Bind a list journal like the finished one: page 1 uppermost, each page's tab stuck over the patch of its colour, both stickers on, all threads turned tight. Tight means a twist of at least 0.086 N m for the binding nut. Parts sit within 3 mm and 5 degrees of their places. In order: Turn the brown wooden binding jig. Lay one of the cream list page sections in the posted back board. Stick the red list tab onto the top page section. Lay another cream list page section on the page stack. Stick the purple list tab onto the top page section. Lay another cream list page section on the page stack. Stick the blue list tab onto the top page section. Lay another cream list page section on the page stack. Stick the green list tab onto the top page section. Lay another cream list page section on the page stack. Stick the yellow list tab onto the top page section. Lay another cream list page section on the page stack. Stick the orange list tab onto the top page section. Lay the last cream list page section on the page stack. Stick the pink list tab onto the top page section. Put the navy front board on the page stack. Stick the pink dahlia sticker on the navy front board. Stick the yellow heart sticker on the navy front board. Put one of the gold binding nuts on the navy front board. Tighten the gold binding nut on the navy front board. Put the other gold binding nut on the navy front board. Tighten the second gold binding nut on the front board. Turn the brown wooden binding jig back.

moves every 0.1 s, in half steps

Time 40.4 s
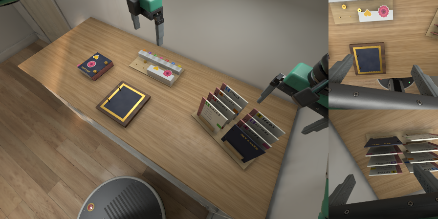C560 R570590293500600500433500574110e549571209 L481581367499600501567501426110e389539363

R498498496 L498498496
B500504500
B499513502
B498527504
B497540505
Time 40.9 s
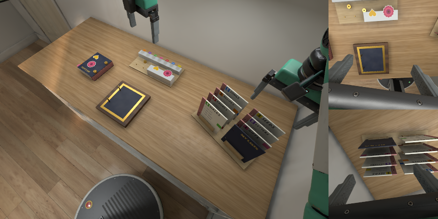C560 R565590298499600501432499573110e545572214 L476581371499600501567502426110e384539366

B497549506
R492496506 B496556507
B496562508
B496561508
B496559508
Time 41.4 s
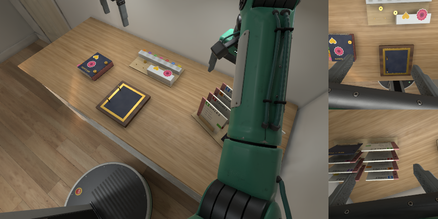C560 R539590325500600500430500571110e523571238 L447582395499600500570501428110e358539386

B496554507
L502496495 B497545506
B498534505
B499522503
hold
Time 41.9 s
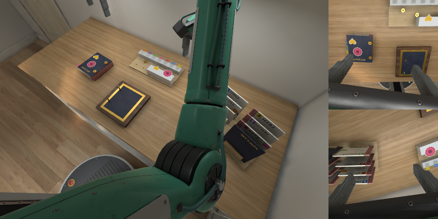C560 R523590340500600500429500570110e506571255 L430582409500600500571500429110e339539400

hold
hold
hold
hold
hold
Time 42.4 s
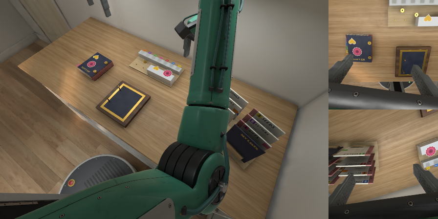C560 R523590340500600500429500570110e506571255 L431581409499600501571501429110e339539400

hold
hold
hold
hold
L498500496
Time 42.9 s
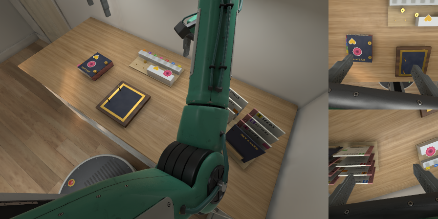C560 R523590340500600500429500570110e506571255 L431581409499600501571501429110e338539400

Re508496503 L499506498e506510500
R499496498e513496501 L499512498e506516500
Re516496502 L499516498e506520500
Re516498502 L498518496e506522500
Re518498501 L500524496e506528500
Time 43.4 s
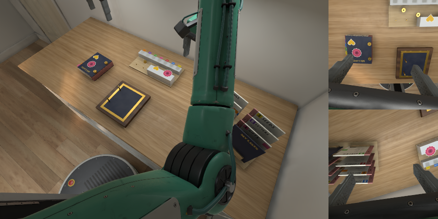C560 R523590340500600500429500570110e509571255 L431585409499600500571501429110e338543400

Re520500502 L500528496e506532500
Re520500502 L499532498e506536500
Re520500502 L499534498e506540500
Re520498502 L499536498e506542500
Re520498502 L498540496e506542500
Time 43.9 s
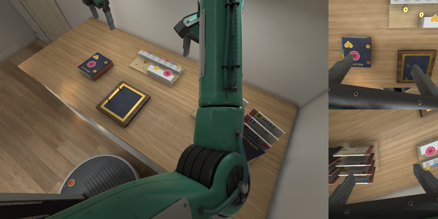C560 R523590340500600500429500570110e515572254 L431595409499600500571501429110e338552400

Re519498503 L498542496e506542500
Re517498504 L499542498e506542500
Re517498504 L499542498e506544500
Re515500505 L501542497e506544500
Re513500505 L500540496e506544500
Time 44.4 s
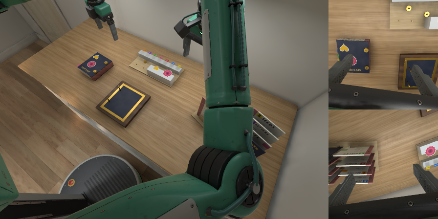C560 R523590340500600500429500570110e520572254 L431608409499600500571501429110e338564400

Re510502504 L498538496e506544500
Re509502505 L499536498e506542500
Re509502505 L499534498e506538500
Re507504506 L499532498e507538501
Re505506507 L498528496e507536501
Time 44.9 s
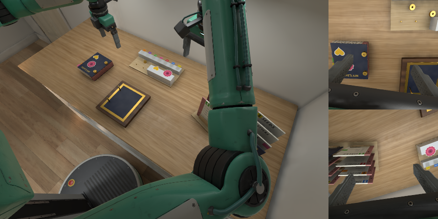C560 R523590340500600500429500570110e523572254 L431617409499600501571501429110e338574400

R499498498e502504506 L499522498e507530501
Re502500504 L499518498e506522500
Re502500504 L498514496e506518500
L500510496e506516500
L501506497e504508500
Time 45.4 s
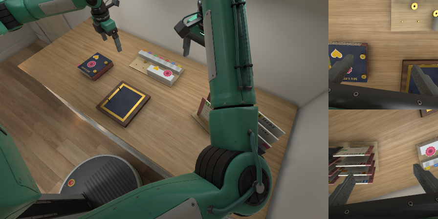C560 R523590340500600500429500570110e523573254 L431622409499600501571501429110e338580400

hold
hold
hold
R489510494500492500460e504494494 L497506488500498500460
R474522489500482500460e509492481 L498518475500496500460
R454538482500466500460e515484472 L496536454500492500460
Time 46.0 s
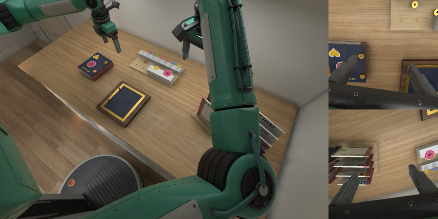C560 R521592339500600500425500566083e525572253 L431625406499600500572501430085e338581400

R436552476500452500460e517480463 L496550437500488500460
R421564472501442502460e515480468 L495562424500486500460
R414570468501436502460e508504477 L494566418500484500460
R414574468501436502476e501530487 L496566422500484500473
R414572470501436502500e496538495 L497556430497486499500
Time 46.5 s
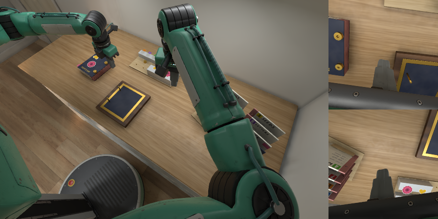C560 R500609333500600500402500519000e527571245 L429641388499600501580501440000e337590397

R414572470500436500500 L498542447497490499500
R412572469500436500500 L497524467
R412572469498436501500 L498510484500498500500
R414572470498436501500
R412572471501434502500 L499500498
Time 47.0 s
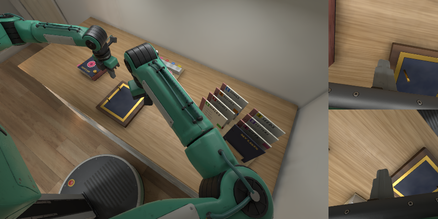C560 R480627326500600500406500466000e525582246 L429647380500600500583500444000e337593396

R414572470501436502500
R419568471500440500500
R425560475500446500500e483526522
R447544481500460500500
R466528486500474500500
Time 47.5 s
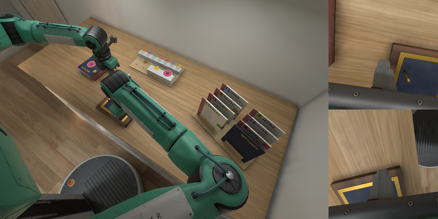C560 R457646320500600500440500420000e520590252 L429648380500600500583500444000e337594396

R484512492501488502500
hold
R499498498500500500500
hold
hold
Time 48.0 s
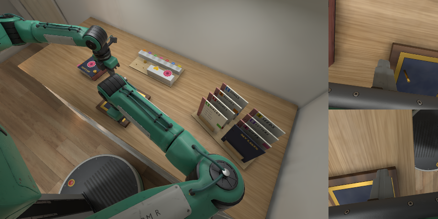C560 R455648319500600499444499417000e520591252 L429648380500600500583500444000e337594396

hold
L498496496
R501496497
hold
hold
hold
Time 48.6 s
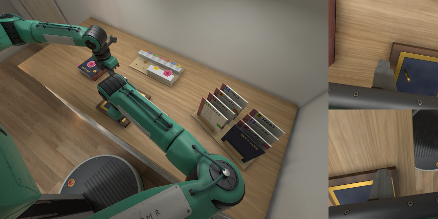C560 R455647319500600499444499417000e520591252 L428647380500600500583500444000e336593396

R499510498 L501508497
R497524497 L501522497
R497538497 L502536499
R497546499 L503542501
R497546499 L503542501
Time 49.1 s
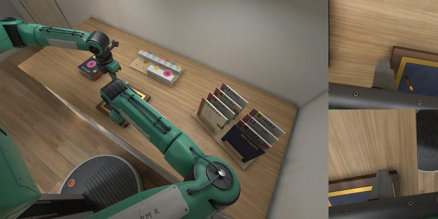C560 R455655319500600499444499417000e518595252 L429654381500600500583500444000e337596395

R497538499 L500536500
R499528498502500499500 L499526498
R499516498 L501516497
R497508499 L502508495
R494502500 L507502495
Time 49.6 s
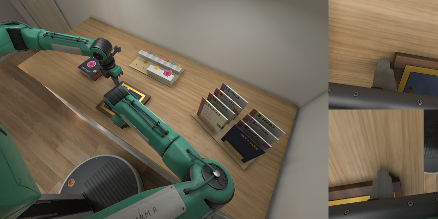C560 R454662320500600500444500417000e517598251 L429661381500600500583500444000e337599393

R489500500500504500500 L511498495502504499500
R484498498500508500500 L516498496502510499500
R477498496501516502500 L520498501500516500500
R470498495501520502500 L525498503500520500500
R468498496501522502500 L530498500499522498500
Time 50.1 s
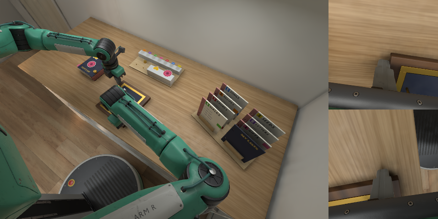C560 R451662319500600499436500423000e515600253 L433661381499600501577501436000e341599393

R468498496503524501500 L532496498499524498500
R468498496503524501500 L531496496499526498500
R467496498503524501500 L530496494499526498500
R468496500503524501500 L530498494499526498500
R468496500501524502500 L532496493499526498500
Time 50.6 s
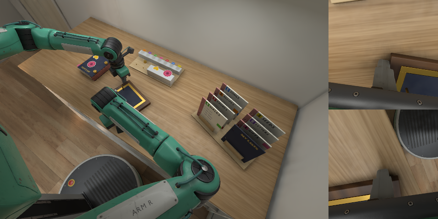C560 R444662318500600500422500437000e512605255 L439661383499600501563502423000e348599394

R468496502501524502500e483512518 L531496492497526499500
R469498504502524499500 L529496490497526499500e529494501
R470498506502524499500 L528498489499526498500e530494500
R468498507503526501500 L530496488499526498500
R470496506503526501500 L529496486497526499500
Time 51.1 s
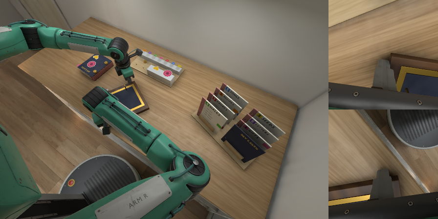C560 R436662318500600499409500458000e507609259 L447661382499600501543501410000e355598394

R471498508503524501500 L529498486497526499500
R471496510503524501500 L528498484499524498500
R472498511503524501500 L529496482499524498500
R474498515503524501500 L527496482497526499500
R474498515503524501500 L527496480497526499500
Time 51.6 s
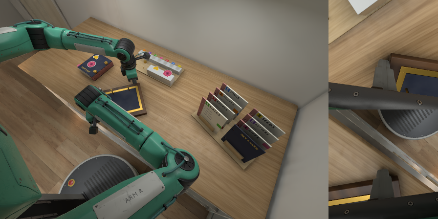C560 R430662320500600499402500478000e501614262 L454661380500600501522501402000e362598393

R476496514502524499500 L522498480499524498500
R476496514502522499500 L522498480499524498500
R483496511503518501500 L518498482498518501500
R489498509503512501500 L512498487498512501500
R496498500 L507498495
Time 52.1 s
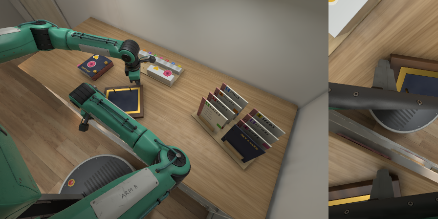C560 R425662322500600499400500495000e496617265 L459661378500600501505501400000e367598392

R498498490 L502498504
hold
R501498493 L499496503500502500500
L499496498
hold
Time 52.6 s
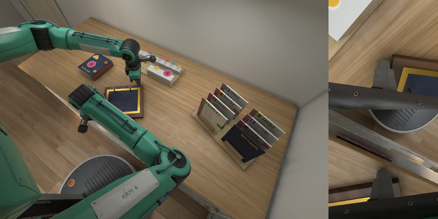C560 R425662321500600500400500496000e497617264 L459661379500600500503500400000e367597392

R499496498
R499490498500502500500 L499490498
R499480498 L501478497
R500466500 L503460501500498500500
R502454504503498501524 L505448507500496500527e506474508
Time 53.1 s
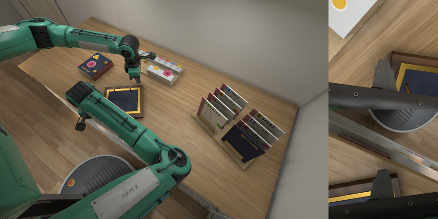C560 R425657322500600500400500496000e497616265 L460656379500600500504500400000e367596392

R514452518512496502500 L515446522502488495500
R529460534522492502500 L531450539505478491500
R549474556536486503500 L553462560509462485500
R565482573546482503500e554474452 L572470574513448479500
R577480577554478500500e557474440 L582480579515440474500
